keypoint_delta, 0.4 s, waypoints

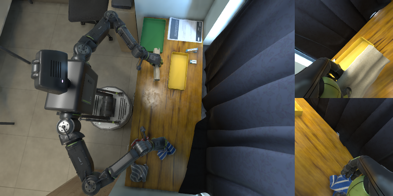R 67 1025 -82, 0 100 0, 99 0 14, 44, tips 15 18 124, 21 76 125, 4 76 125, -13 77 121, -28 79 110. L 67 1052 466, 18 98 8, -97 16 17, 15, tips 17 -33 124, 21 -64 125, 4 -63 124, -13 -60 122, -27 -61 109. Base. Camera 1922, 0 98 20, 100 0 0

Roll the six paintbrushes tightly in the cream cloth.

R500500499495500499504500501t500502500i500500500m500500500r500500500l500499500 L520500550514498498486502502t500492498i500505499m500501500r500501500l500500500 B501500500
